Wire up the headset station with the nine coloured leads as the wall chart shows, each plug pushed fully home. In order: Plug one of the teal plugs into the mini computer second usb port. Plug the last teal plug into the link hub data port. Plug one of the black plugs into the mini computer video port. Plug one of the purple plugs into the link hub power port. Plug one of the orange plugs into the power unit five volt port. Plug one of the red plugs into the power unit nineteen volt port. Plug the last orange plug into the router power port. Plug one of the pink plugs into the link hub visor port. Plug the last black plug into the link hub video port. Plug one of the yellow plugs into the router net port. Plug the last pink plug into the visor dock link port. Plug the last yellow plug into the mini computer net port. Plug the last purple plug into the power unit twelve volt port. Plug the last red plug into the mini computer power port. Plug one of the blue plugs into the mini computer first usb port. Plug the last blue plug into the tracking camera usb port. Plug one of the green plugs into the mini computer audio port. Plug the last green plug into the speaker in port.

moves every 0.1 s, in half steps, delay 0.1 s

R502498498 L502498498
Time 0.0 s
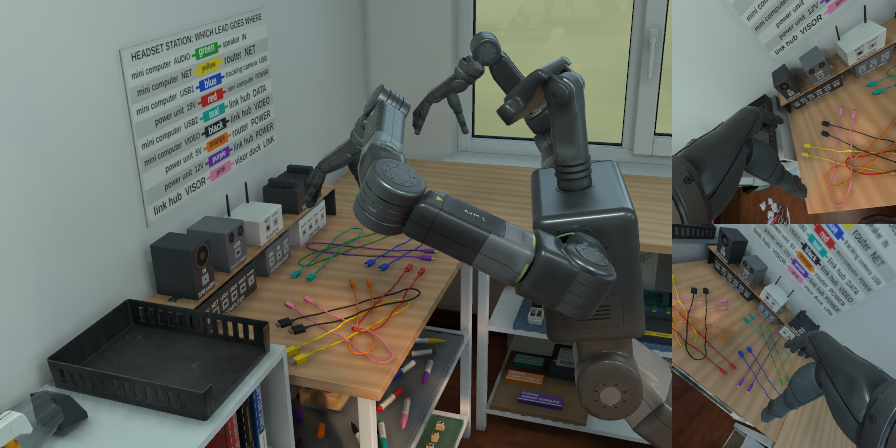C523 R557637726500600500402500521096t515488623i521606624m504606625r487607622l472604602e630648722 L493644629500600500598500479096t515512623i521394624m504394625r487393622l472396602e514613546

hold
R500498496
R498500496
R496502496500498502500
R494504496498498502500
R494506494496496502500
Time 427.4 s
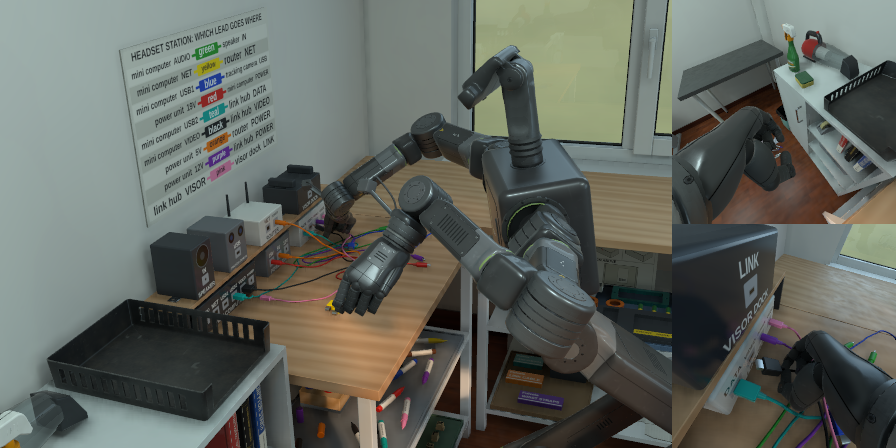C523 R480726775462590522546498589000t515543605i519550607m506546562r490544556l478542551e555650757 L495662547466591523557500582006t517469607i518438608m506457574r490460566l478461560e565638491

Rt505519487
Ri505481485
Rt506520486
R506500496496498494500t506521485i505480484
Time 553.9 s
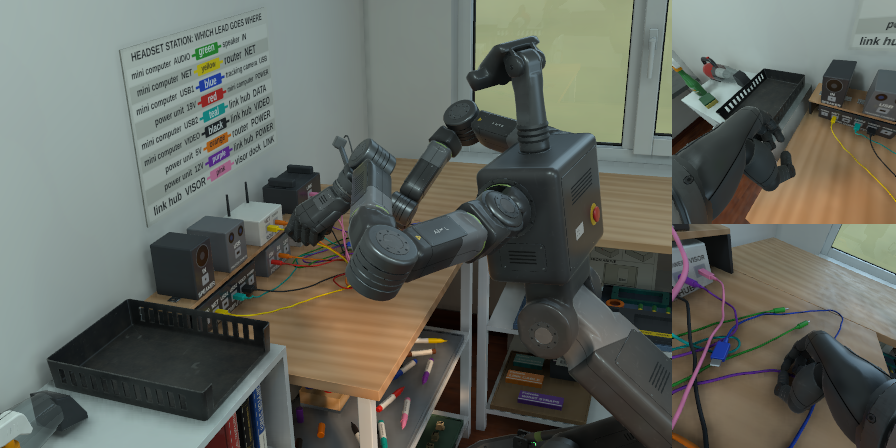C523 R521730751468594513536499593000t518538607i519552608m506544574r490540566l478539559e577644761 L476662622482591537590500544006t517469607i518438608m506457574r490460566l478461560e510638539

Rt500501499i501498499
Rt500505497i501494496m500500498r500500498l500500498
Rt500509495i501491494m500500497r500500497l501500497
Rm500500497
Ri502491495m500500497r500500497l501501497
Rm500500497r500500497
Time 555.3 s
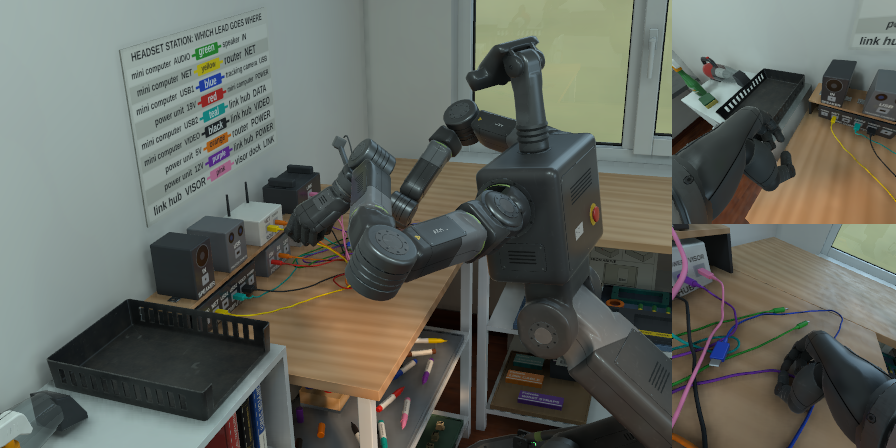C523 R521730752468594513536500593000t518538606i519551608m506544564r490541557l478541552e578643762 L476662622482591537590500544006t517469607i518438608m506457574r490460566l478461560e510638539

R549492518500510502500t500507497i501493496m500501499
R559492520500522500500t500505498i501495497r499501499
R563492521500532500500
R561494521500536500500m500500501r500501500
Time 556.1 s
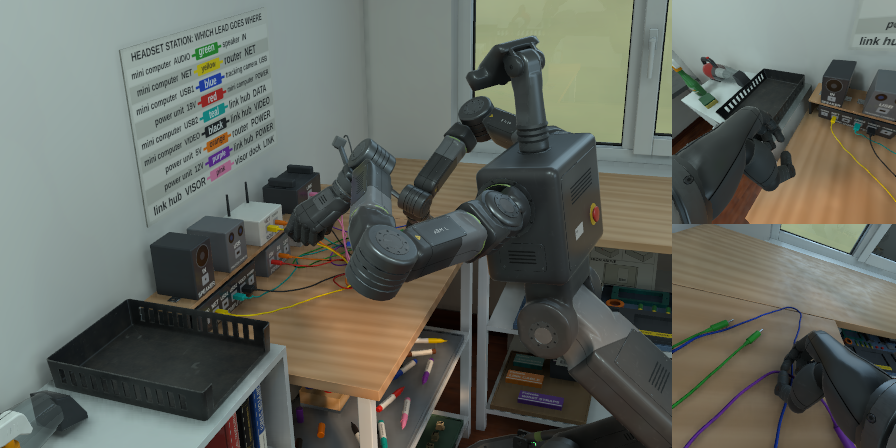C523 R542728760474594523566500575000t518538607i519551608m506545563r490543556l478542551e589643768 L476662622482591537590500544006t517469607i518438608m506457574r490460566l478461560e510638539

R560504523500530500500
R555504520500522500500
R545504517
R531502510500504498500e519492507
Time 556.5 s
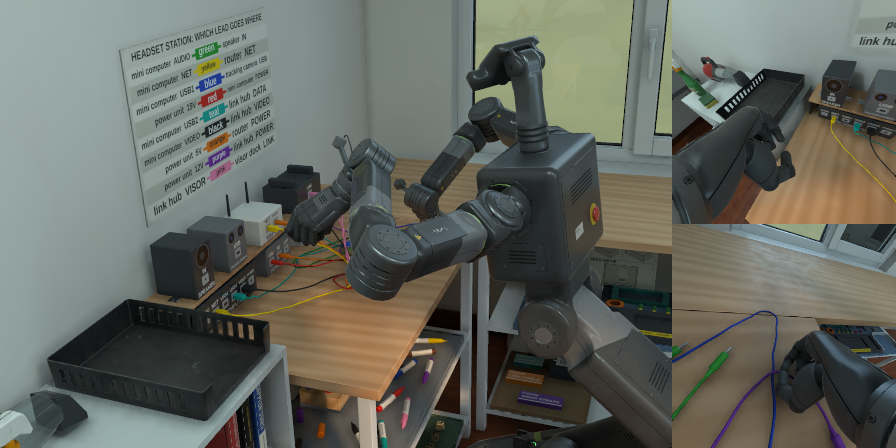C523 R553729764479594528579500561000t518538607i519551608m506545563r490543556l478542551e596645771 L476662622482591537590500544006t517469607i518438608m506457574r490460566l478461560e510638539

R518500505
R508500503
hold
hold
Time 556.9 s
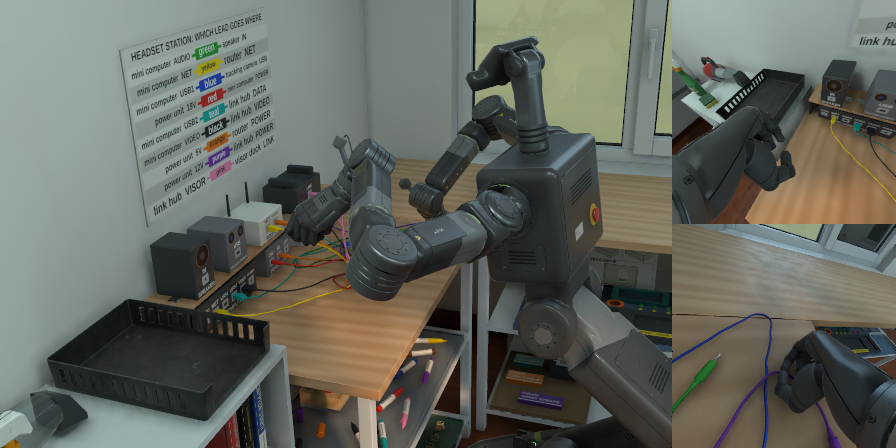C523 R556729765480594528580499561000t518538607i519551608m506545563r490543556l478542551e599644772 L476662622482591537590500544006t517469607i518438608m506457574r490460566l478461560e510638539

R502498500
hold
hold
R502502500
R502504500t500506497i501494496m500500501r500500501l501499501
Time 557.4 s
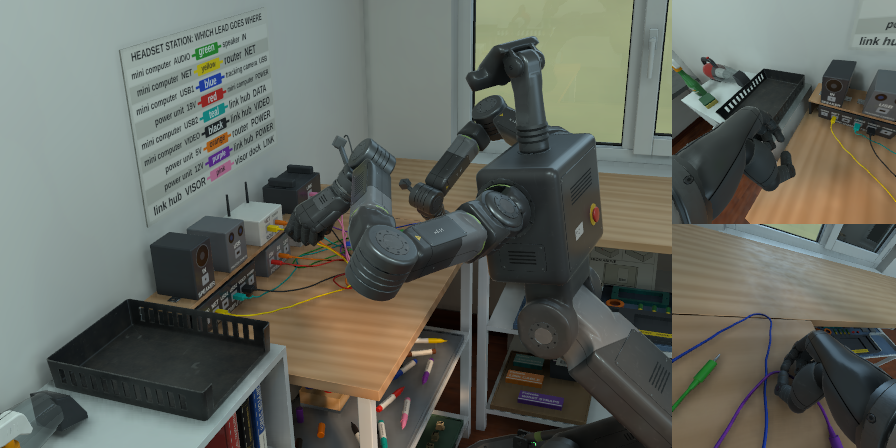C523 R556729765480594528579499561000t518538607i519551608m506545563r490543556l478542551e599644772 L476662622482591537590500544006t517469607i518438608m506457574r490460566l478461560e510638539

Rt500503497i501498497m500500502r500499502l501498502
Rt500497499i500506499m500499507r500498506l501499503
Rt500493501i499511500m500499509r500499504l501498504
Rt499492502i498512501r500497504l500499506
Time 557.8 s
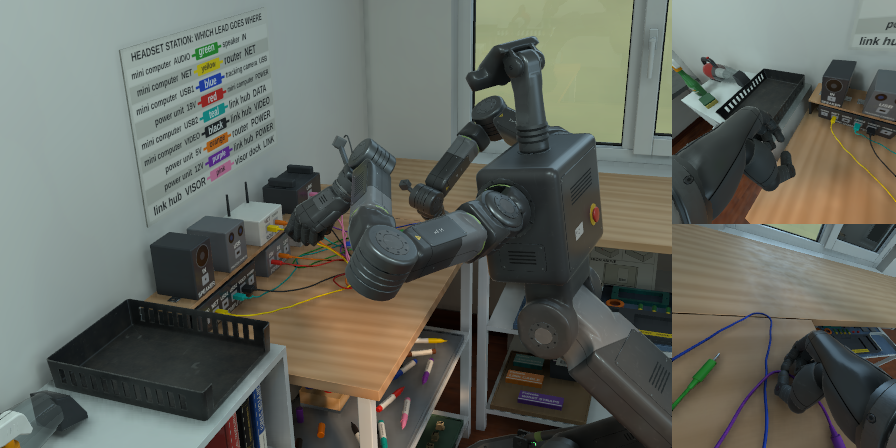C523 R556730765480594528579499561000t518537605i519554607m506544568r490541560l479540554e598644772 L476662622482591537590500544006t517469607i518438608m506457574r490460566l478461560e510638539

Rt499495501i498507501m500499504r500498504
Rt499496500i499503500m500500502l500500504
Rr500500502
R500496500r500501501
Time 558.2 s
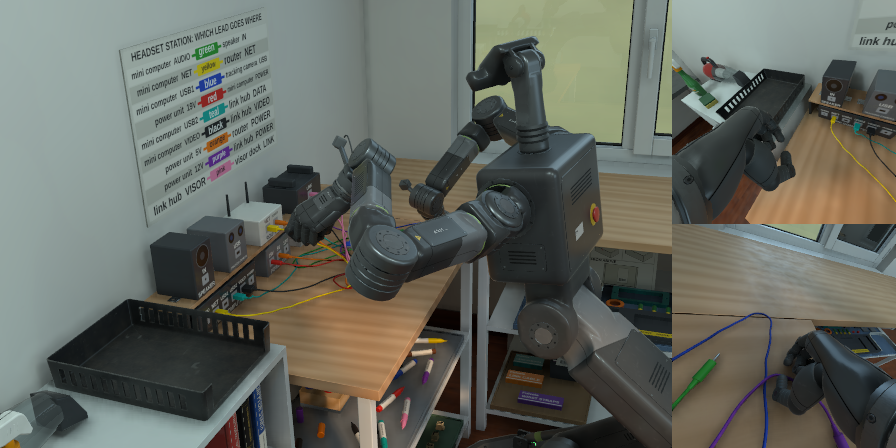C523 R556730765480594528579499561008t518531606i518564608m506543574r490539565l478539559e599644772 L476662622482591537590500544006t517469607i518438608m506457574r490460566l478461560e510638539

R502482500r500501501
R500464500i500499500
R500460500498492500500t501503499i501497499m500500499r500501500l500500499
R496468500498480500500t500502500i500499500m499500500l501500500
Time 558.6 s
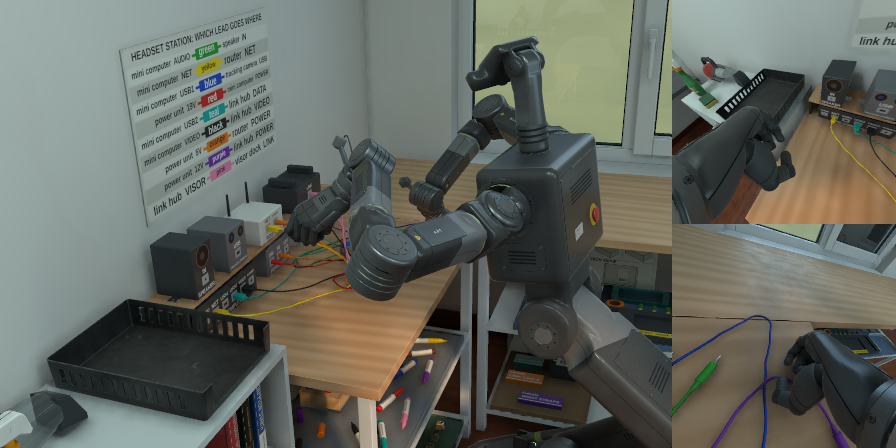C523 R556726765479594528579499561009t517529606i518564608m506544574r490540566l479539560e600642772 L476662623482591537590500544006t517469607i518438608m506457574r490460566l478461560e510638539

R496478500498470500500t501504499i501497499l500500499
R494484498498464498500t500500501i500501500m500500501r500500501l501500500
R494486498498462498500
R494488498498460498500i499501500
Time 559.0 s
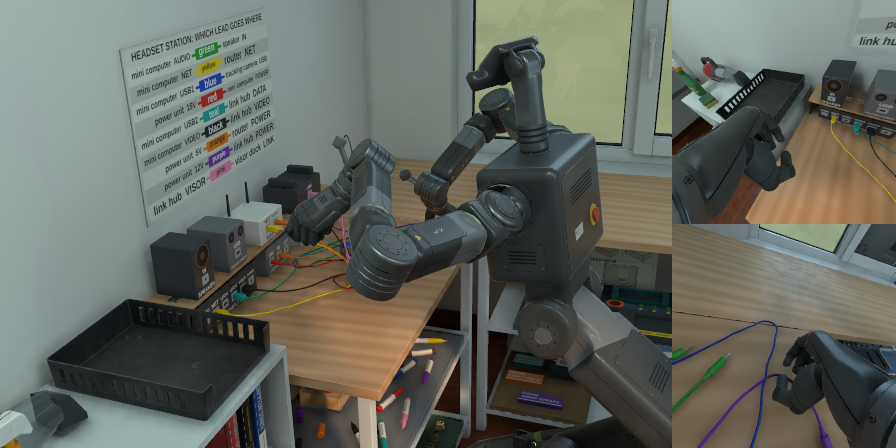C523 R555722765475595521565500576006t518532606i518562607m506543574r490540566l479539559e605639773 L476662622482591537590500544006t517469607i518438608m506457574r490460566l478461560e510638539

R494488498498460498500
R496490496498460498500e540508507
R496492496498460498500e549520510
R496492498498462498500e553522510
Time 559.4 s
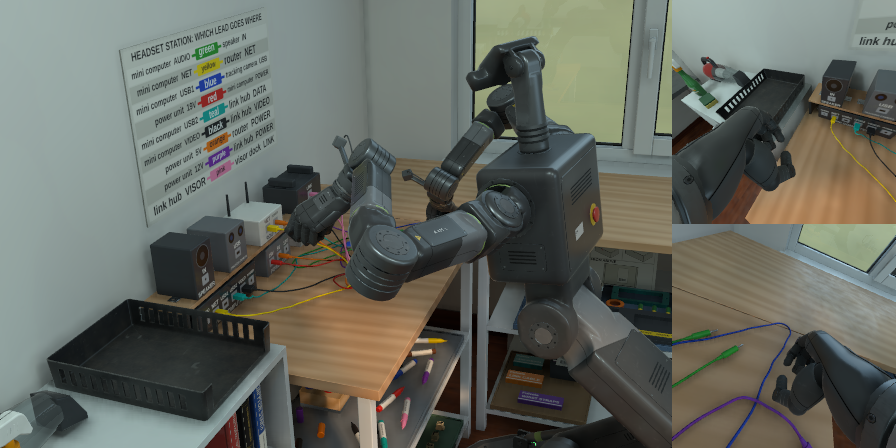C523 R553720764472595513542500591007t518531607i518563608m506543574r490540566l479539559e613639775 L476662622482591537590500544006t517469607i518438608m506457574r490460566l478461560e510638539

R494492498500462498500e548512508
R494494496500460498500e548512506
R494494496500460498500
R496494496500460496500e546510501
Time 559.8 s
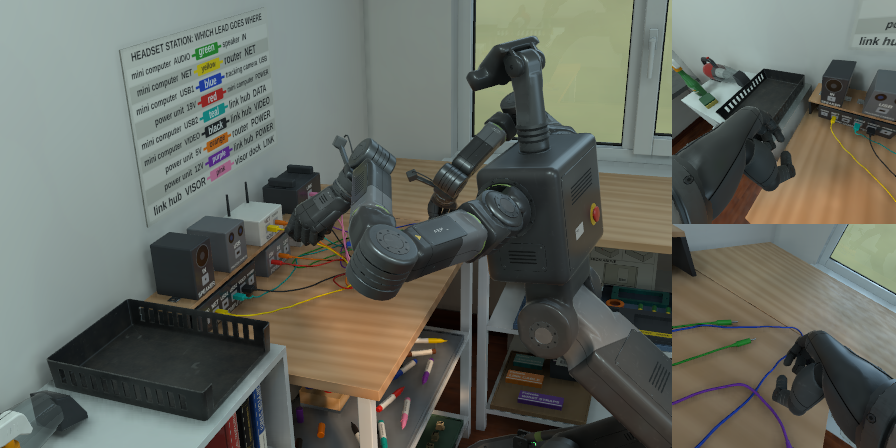C523 R552719763472596505516500599007t518531607i518563608m506543574r490540566l479539559e622642776 L476662622482591537590500544006t517469607i518438608m506457574r490460566l478461560e510638539

R496492498500460496500
R496494496498460498500
R496494496500460498500e552514498
R496496496500462498500
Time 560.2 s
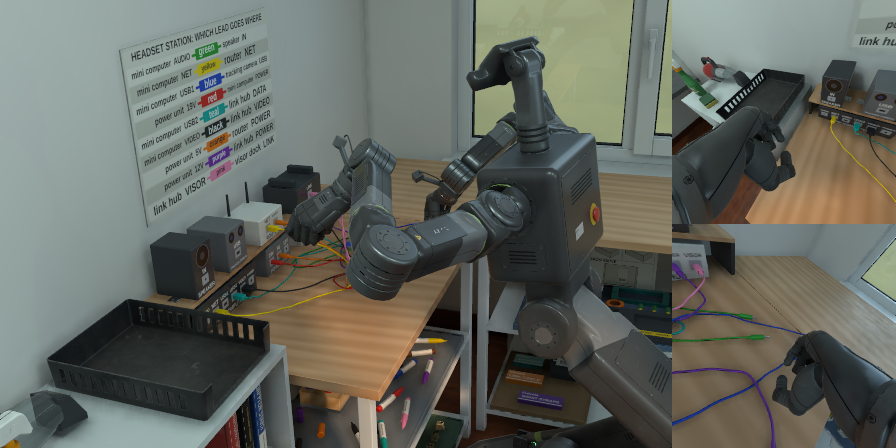C523 R551718762474596497488500599007t518531607i518563608m506543574r490540566l479539559e631643776 L476662622482591537590500544006t517469607i518438608m506457574r490460566l478461560e510638539

R498496496500462496500
R496496494500460498500
R499496492500460498500e541514491
R499496492502460498500
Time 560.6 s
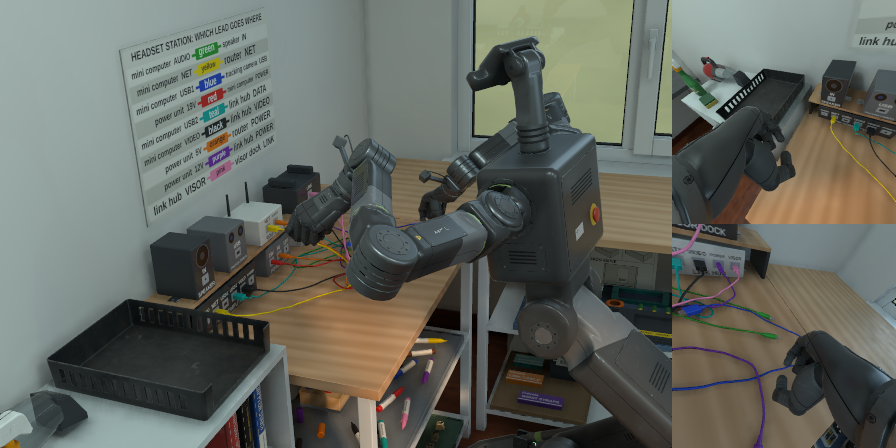C523 R550717761478597491462500593007t518531607i518563608m506543574r490540566l479539559e639645775 L476662622482591537590500544006t517469607i518438608m506457574r490460566l478461560e510638539

R500496494502462498500
R501496492502460498500
R501496490502462498500
R503496488502462498500
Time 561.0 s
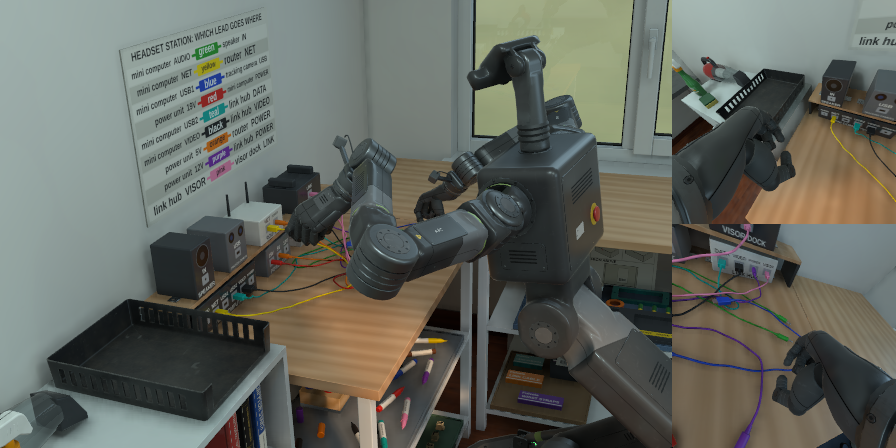C523 R551717759483598486438500579007t518531607i518563608m506543574r490540566l479539559e646646773 L476662623482591537590500544006t517469607i518438608m506457574r490460566l478461560e510638539

R503496486502460498500
R505496486502460498500
R507496484502460498500
R509496483502462498500
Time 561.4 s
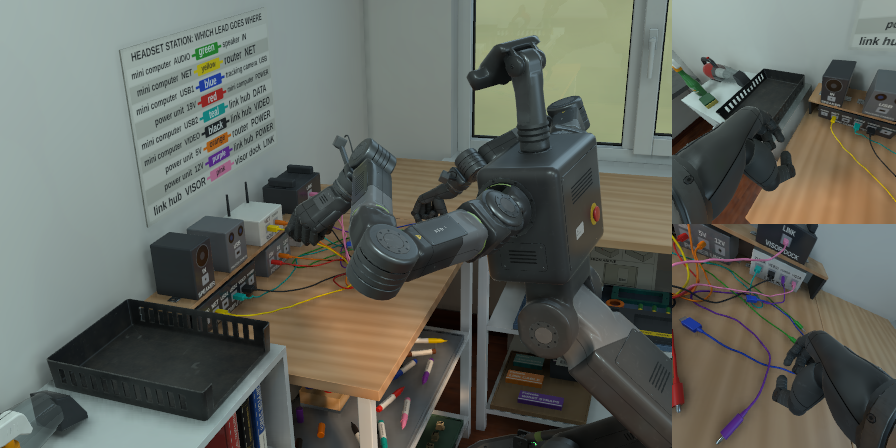C523 R551717756487598484422500562007t518531607i518563608m506543574r490540566l479539559e649646772 L476662622482591537590500544006t517469607i518438608m506457574r490460566l478461560e510638539

R512498479502460498500
R516498475502462498500
R522500472502464498500
R524500468502470498500
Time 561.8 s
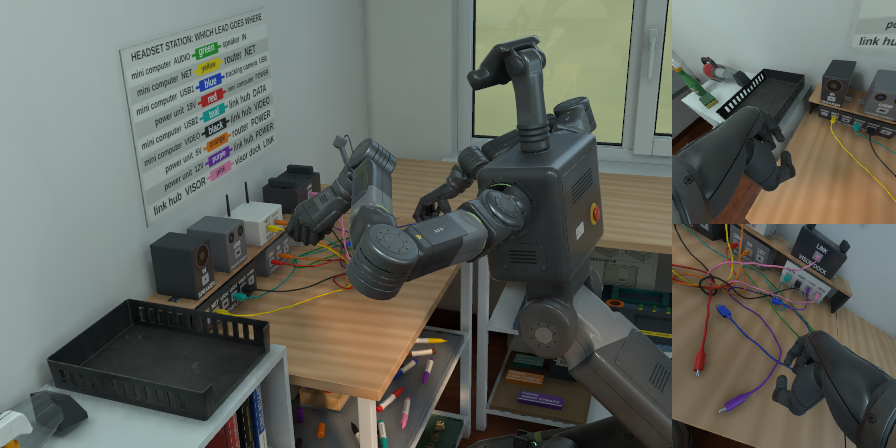C523 R554716752493598483407500536007t518531607i518563608m506543574r490540566l479539559e654647770 L476662623482591537590500544006t517469607i518438608m506457574r490460566l478461560e510638539

R529502466502482498500
R529504466
R522504478500498500500
R509502489
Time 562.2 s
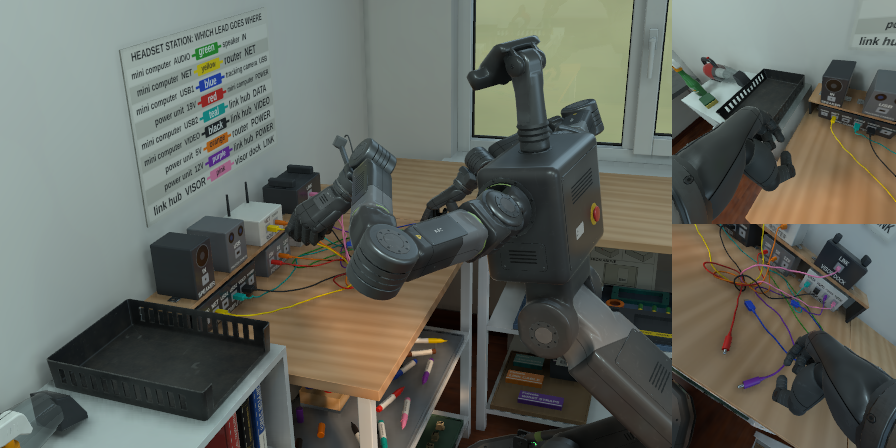C523 R560717745496599484403500526007t518531607i518563608m506543574r490540566l479539559e659648768 L476662622482591537590500544006t517469607i518438608m506457574r490460566l478461560e510638539

hold
hold
hold
hold
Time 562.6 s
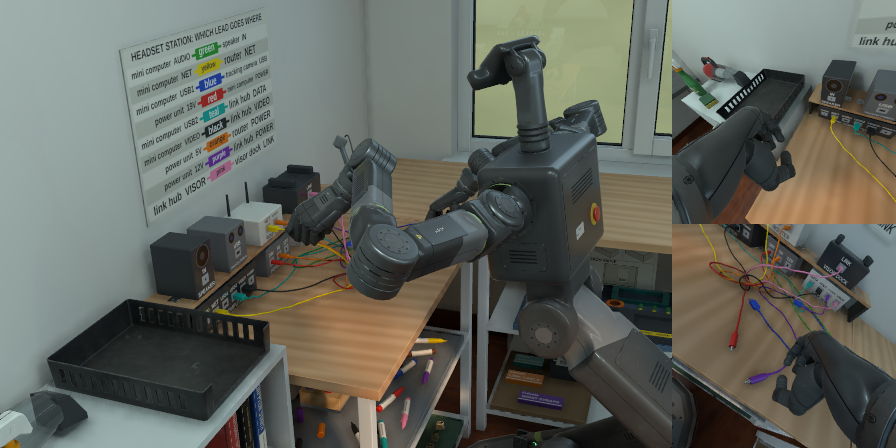C523 R560717745496599484403500526007t518531607i518563608m506543574r490540566l479539559e659649768 L476662622482591537590500544006t517469607i518438608m506457574r490460566l478461560e510638539

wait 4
B500496504
B502484515
B504469530
B506456542
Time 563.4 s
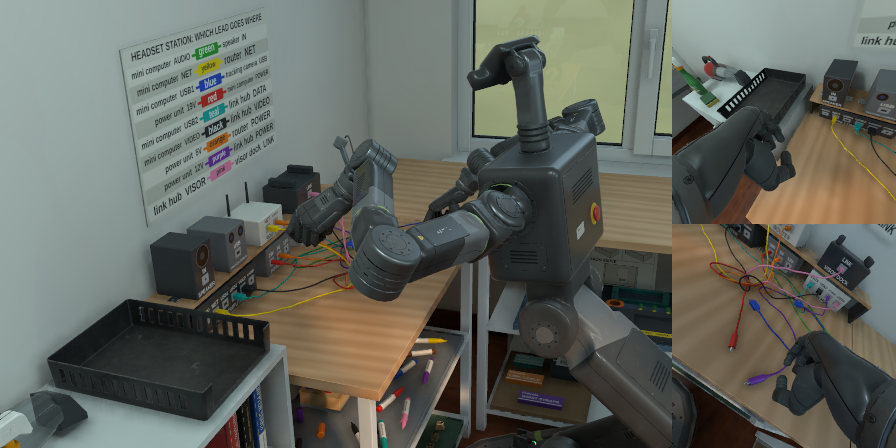C523 R559717746497599484403500523007t518531607i518563608m506543574r490540566l479539559e656649776 L478662621481591537589499546006t517469607i518438608m506457574r490460566l478461560e516637541

R503504508 B507449549
B507451547
B505460538
B503475524
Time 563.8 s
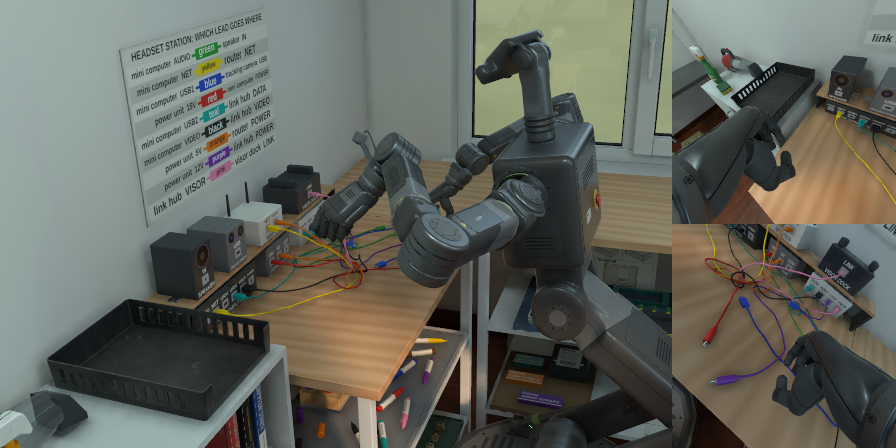C523 R554718759499598483401500510007t518531607i518563608m506543574r490540566l479539559e646648799 L490661626476591533582500557006t517469607i518438608m506457574r490460566l478461560e538638548

hold
hold
hold
hold
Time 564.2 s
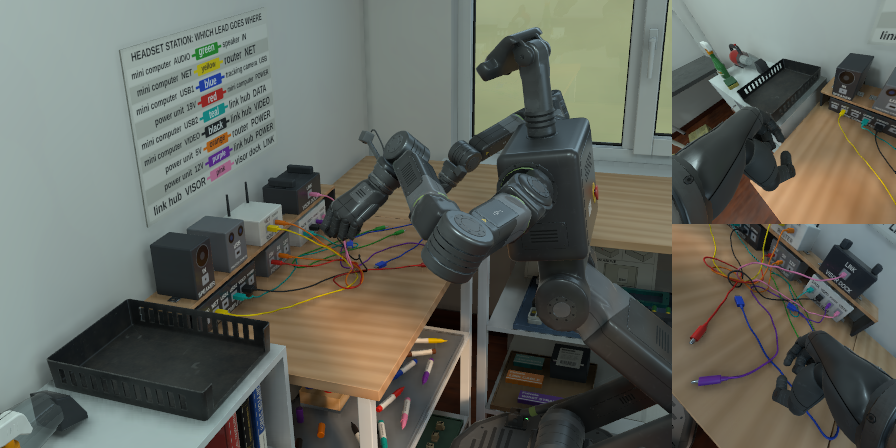C523 R552717760499599483400501507007t518531607i518563608m506543574r490540566l479539559e644648802 L492662624476591533580500560006t517469607i518438608m506457574r490460566l478461560e541638549

hold
hold
hold
hold
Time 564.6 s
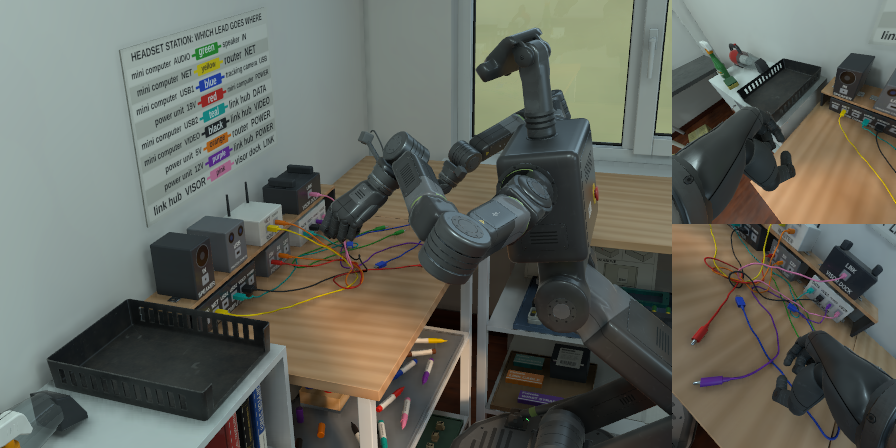C523 R552717761499599483400500507007t518531607i518563608m506543574r490540566l479539559e644649802 L492662625476591533580500560006t517469607i518438608m506457574r490460566l478461560e540638549

hold
R503498488500490500500
R508498477500478500500
R510498469500470500500
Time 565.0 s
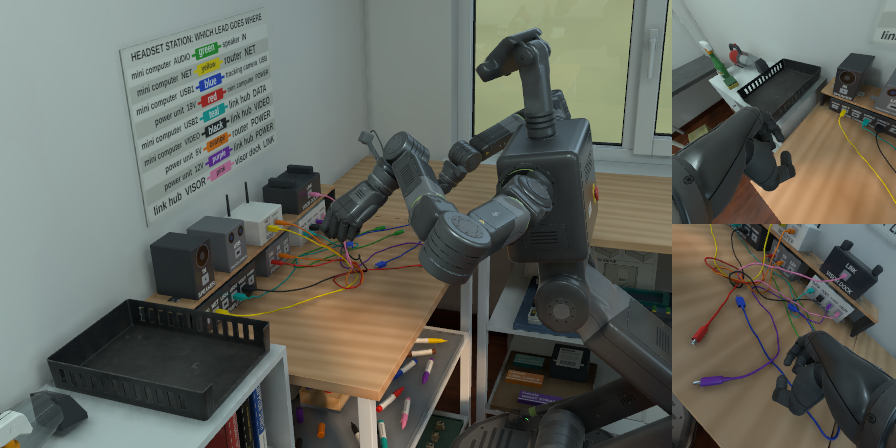C523 R552717759500599483400501503007t518531607i518563608m506543574r490540566l479539559e644648802 L492662625476591533580500560006t517469607i518438608m506457574r490460566l478461560e540638549

R510498469500470500500
R510498469500472500500
R510498469500472500500
R510500469500472500500
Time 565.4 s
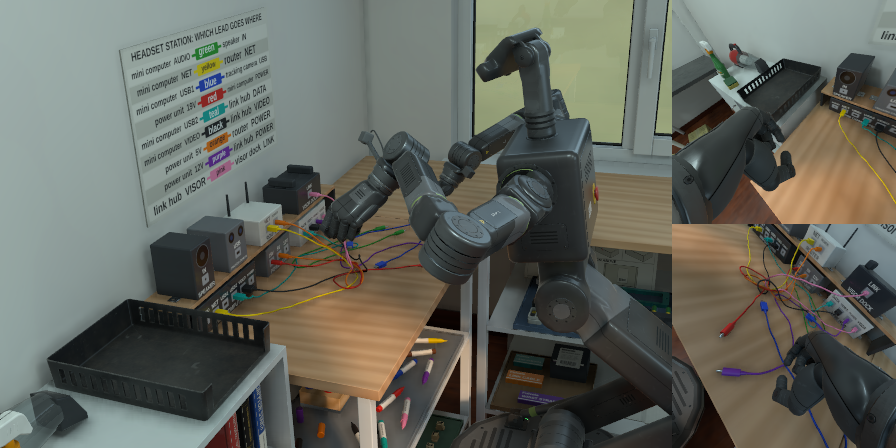C523 R555717753503599484401500483007t518531607i518563608m506543574r490540566l479539559e642648802 L492662625476591533580500560006t517469607i518438608m506457574r490460566l478461560e540638549

R510500469498470500500
R510498469498470500500
R508498473500474502500
R505498480500484502500
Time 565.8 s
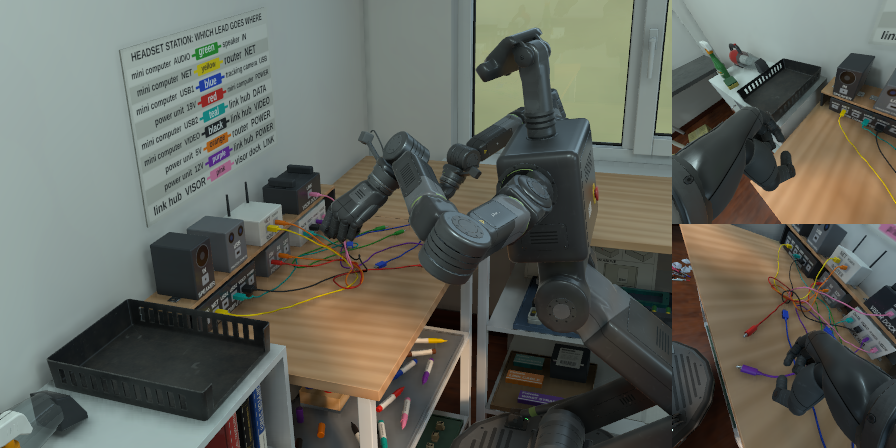C523 R557717747506599484407500464007t518531607i518563608m506543574r490540566l479539559e640648803 L492662625476591533580500560006t517469607i518438608m506457574r490460566l478461560e540638549

R503500490500492500500
hold
hold
hold
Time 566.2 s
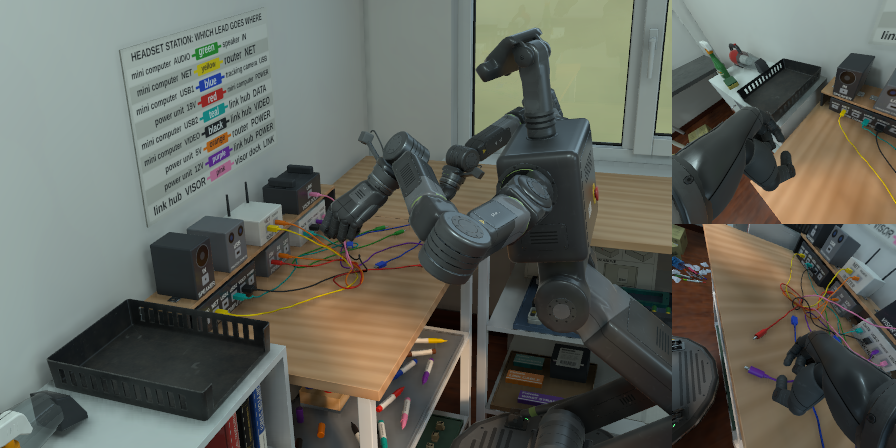C523 R557717745507599485409500459007t518531607i518563608m506543574r490540566l479539559e639648803 L492662625476591533580500560006t517469607i518438608m506457574r490460566l478461560e540638549

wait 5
R504510496500498500500
R507522490500496500500
R507536488500494500500
R505540488500492500500
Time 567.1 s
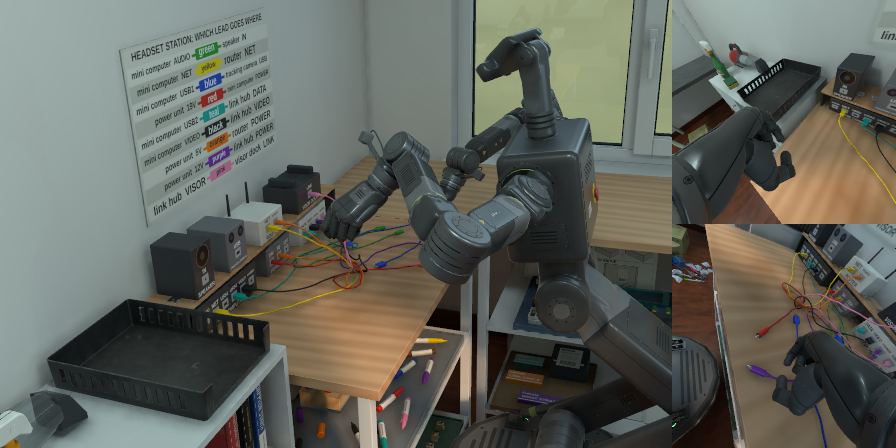C523 R558720744507599485410500457007t518531607i518563608m506543574r490540566l479539559e637648804 L492662625476591533580500560006t517469607i518438608m506457574r490460566l478461560e540638549

R505536492498492500500
R502526494
R502520496
R502520494
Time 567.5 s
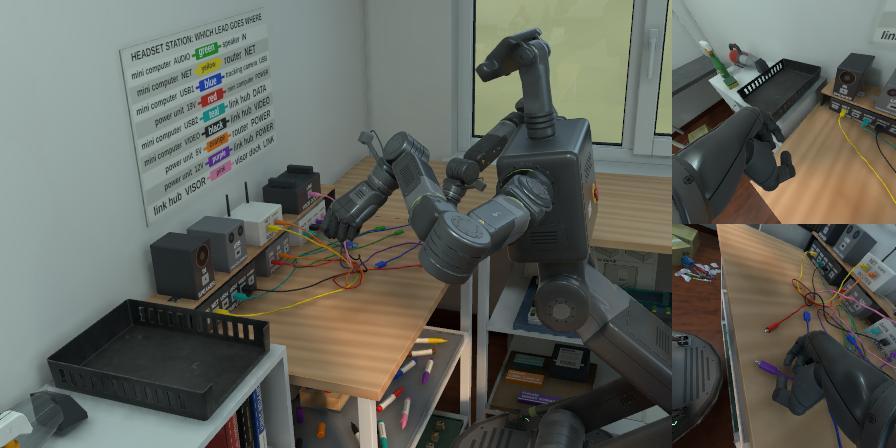C523 R559726743508598484411500453007t518531607i518563608m506543574r490540566l479539559e634649804 L492662625476591533580500560006t517469607i518438608m506457574r490460566l478461560e540638549

R502514496
R502510498
hold
hold
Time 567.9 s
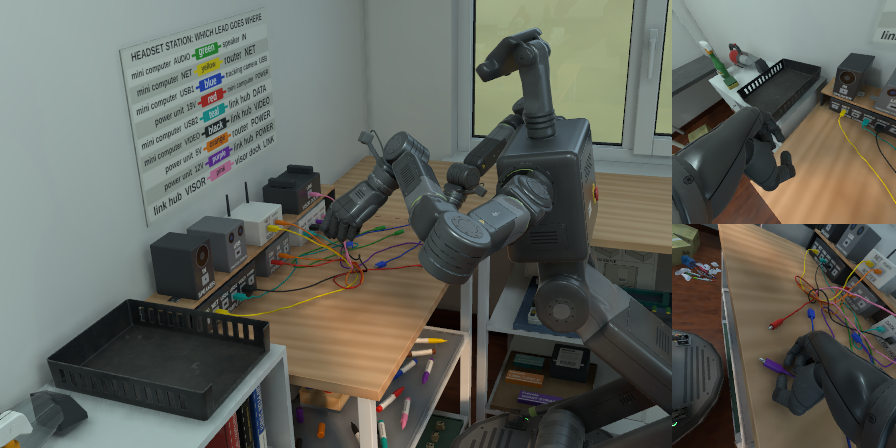C523 R559730742508598484411500454007t518531607i518563608m506543574r490540566l479539559e633650804 L492662625476591533580500560006t517469607i518438608m506457574r490460566l478461560e540638549

hold
Rt500505499i501495500
hold
Rt500505500
Rt500502500i500495500
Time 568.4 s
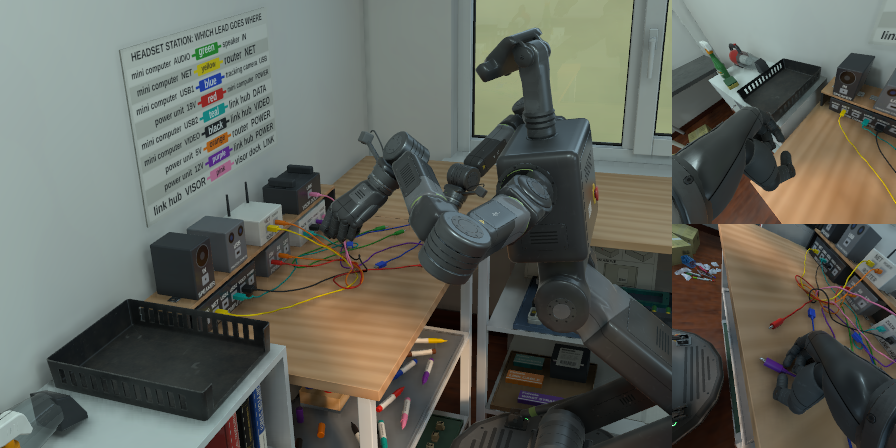C523 R559730742508598484411500454001t518535606i519559608m506543574r490540566l479539559e633650804 L492662625476591533580500560006t517469607i518438608m506457574r490460566l478461560e540638549

Ri500495500
Rt500501500i500495500
Rt501501498i501496498m500500499r500500499
Rt501511493i502490493m500500497r500500497l500500498
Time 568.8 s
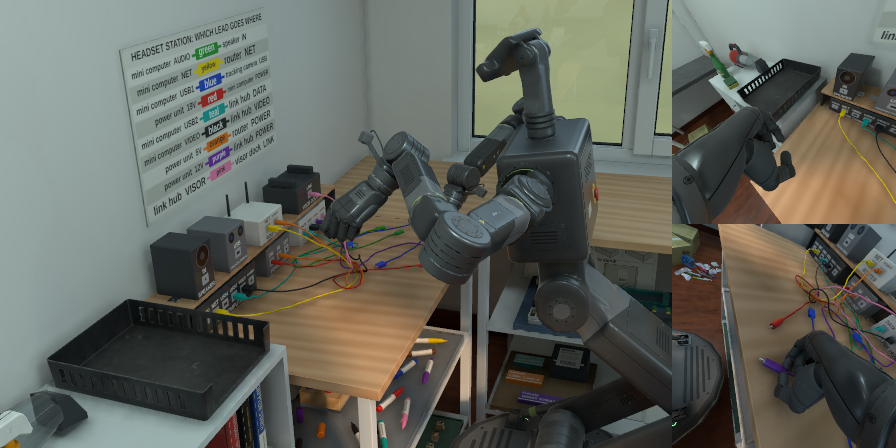C523 R559730742508598484411500454000t518536607i519555608m506543574r490540566l479539559e633650804 L492662625476591533580500560006t517469607i518438608m506457574r490460566l478461560e540638549

Rt503518487i504484487
Rt503522486i505480485m500500497r500500497l500500497
Rm500500497r500500497
Rm500500497r500500497l501500498
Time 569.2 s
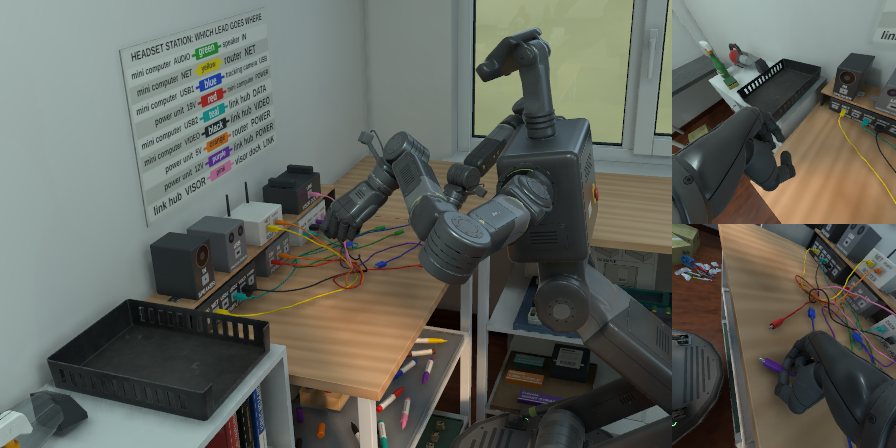C523 R559730742508598484411500454000t518538605i519552606m506543571r490540563l479539557e633650804 L492662625476591533580500560006t517469607i518438608m506457574r490460566l478461560e540638549

Rt503521486m500500497r500500497l501501498
Ri505480486m500500497r500500497l500501498
Rt503522485m500500497l500500498
R500498500i505480485m500500497r500501497l500500498
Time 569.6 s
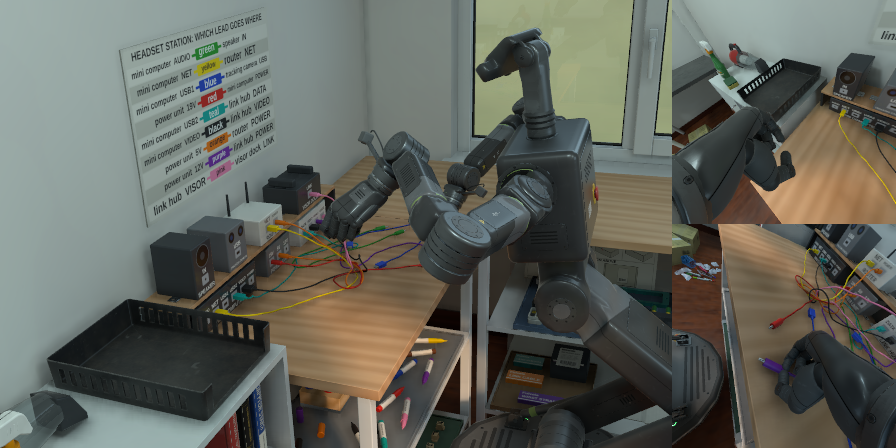C523 R559730742508598484411500454000t518538605i519552607m507544567r490540560l479540554e633650804 L492662625476591533580500560006t517469607i518438608m506457574r490460566l478461560e540638549

R500492500
R500486500t503523484i505479484m500501497l500501498
R500476500
R498468500r499501499
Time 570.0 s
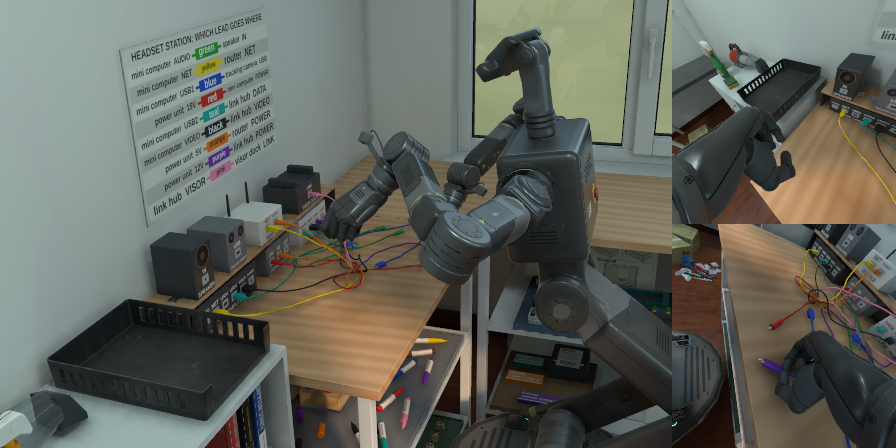C523 R559728742508598484411500453000t518538606i519552607m507544564r490541557l479541552e634649804 L492662625476591533580500560006t517469607i518438608m506457574r490460566l478461560e540638549

R486464497500502498500
R472466494500506498500
R461466491500518496500r500502499l500501499
R457466491500530494500
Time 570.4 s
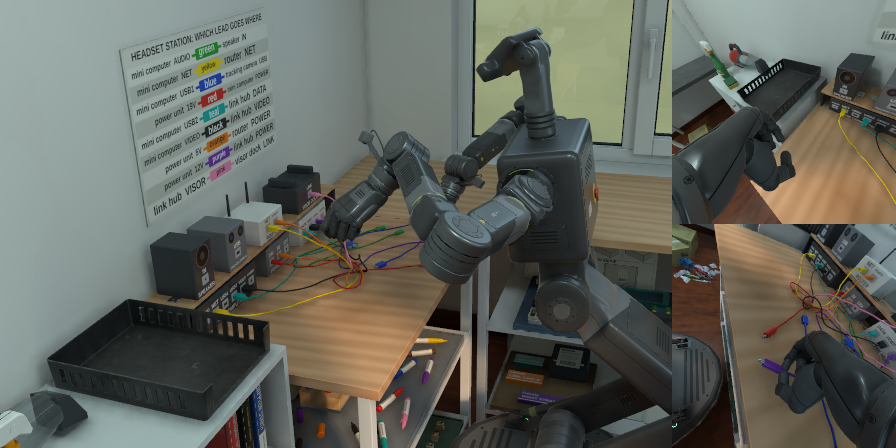C523 R556722741508598484410501456000t518538606i519552607m507545563r490542556l478541551e631648804 L492662625476591533580500560006t517469607i518438608m506457574r490460566l478461560e540638549

R459464491500536494500
R461466491498540494500
R465472491498540494500
R465474491498542494500
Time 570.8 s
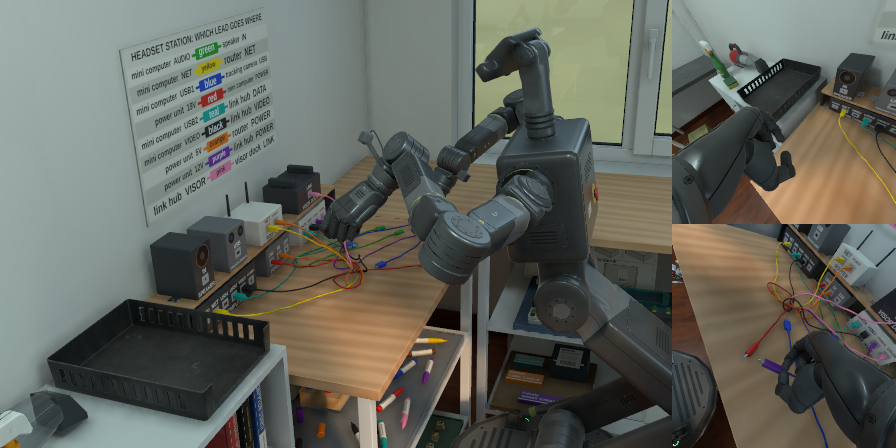C523 R547715739508598482402505480000t518538606i519552607m507545563r490543556l478542551e622646805 L492662625476591533580500560006t517469607i518438608m506457574r490460566l478461560e540638549

R467476491496542494500
R469478492496542494500
R471480490496540494500e444486492
R471480490496540494500
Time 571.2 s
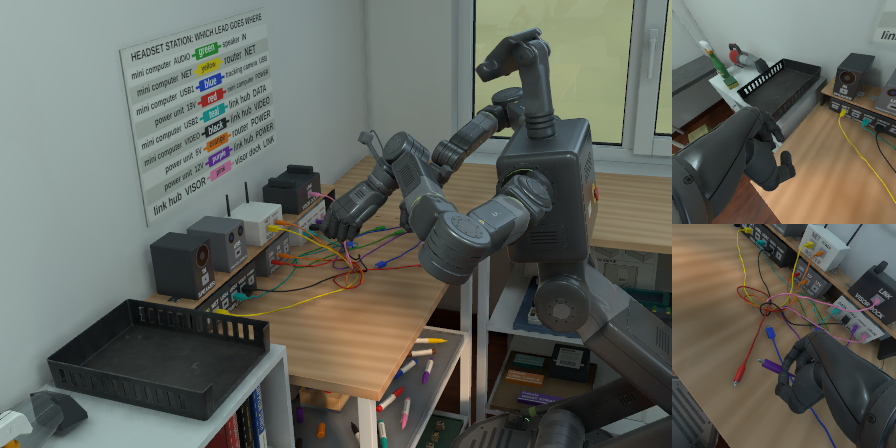C523 R542711737507597478400509504000t518538606i519552607m507545563r490543556l478542551e615646804 L492662625476591533580500560006t517469607i518438608m506457574r490460566l478461560e540638549

R471480492494540494500
R471482492494542494500
R473484492494542496500
R473486492494542496500
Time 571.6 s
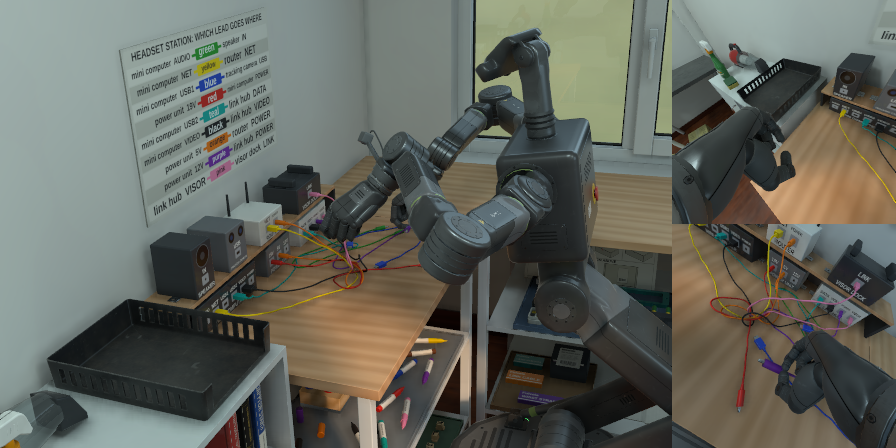C523 R535707735504596473407514535000t518538606i519552607m507545563r490543556l478542551e602643801 L492662625476591533580500560006t517469607i518438608m506457574r490460566l478461560e540638549

R473486492494540496500
R471486492494540496500
R471484492494540498500
R473486492492542497500e453488478
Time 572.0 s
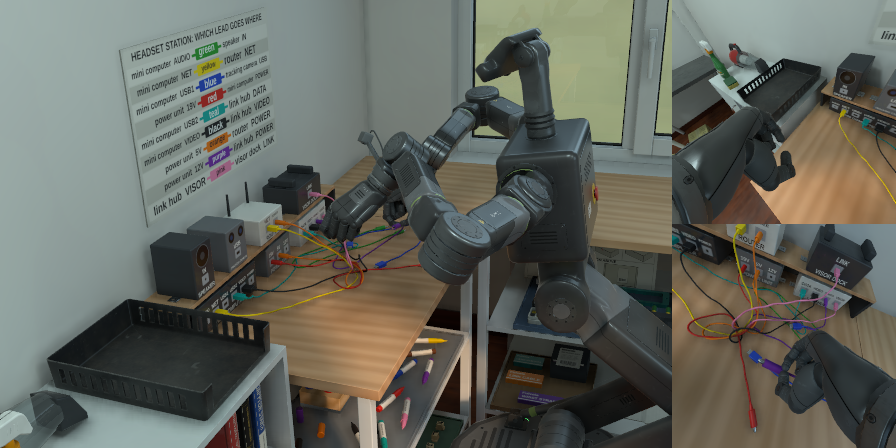C523 R529705733499595468421519558000t518538606i519552607m507545563r490543556l478542551e592642798 L492662625476591533580500560006t517469607i518438608m506457574r490460566l478461560e540638549

R472486494492542497500
R472486494494542498500
R472488494494540498500
R470488494492540499500
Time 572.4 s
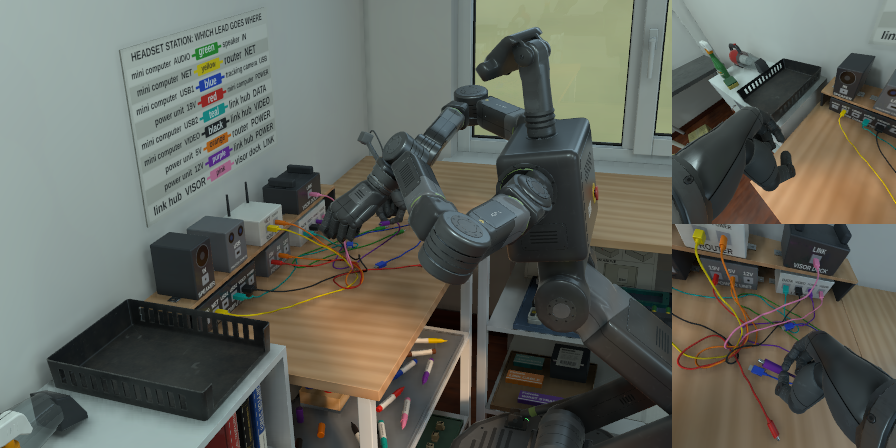C523 R522702732491593465441523577000t517538606i519552607m507545563r490543556l478542551e584640793 L492662625476591533580500560006t517469607i518438608m506457574r490460566l478461560e540637549

R468488496492540499500
R468488498492542501500
R470488498494542502500
R468488498494542502500
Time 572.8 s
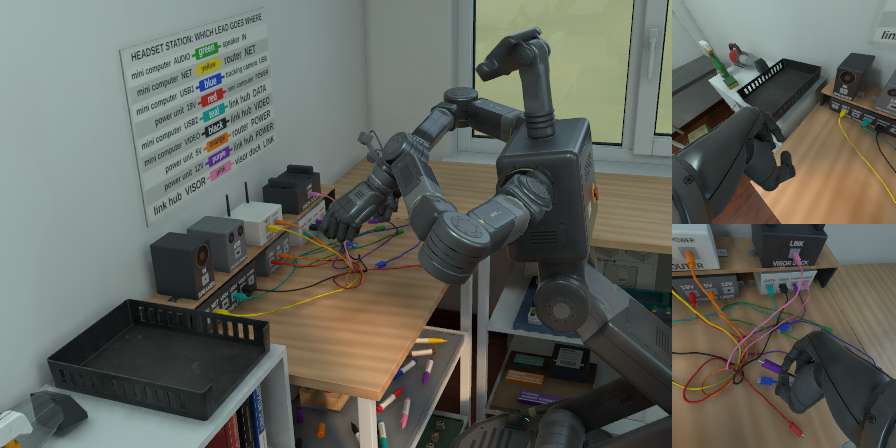C523 R515700730481591464465528589000t517538606i519552607m507545563r490543556l478542551e576640789 L492662625476591533580500560006t517469607i518438608m506457574r490460566l478461560e540637549

R466488497492540501500
R464488499492540503500e468494474
R464490501492542503500
R462488503494542504500
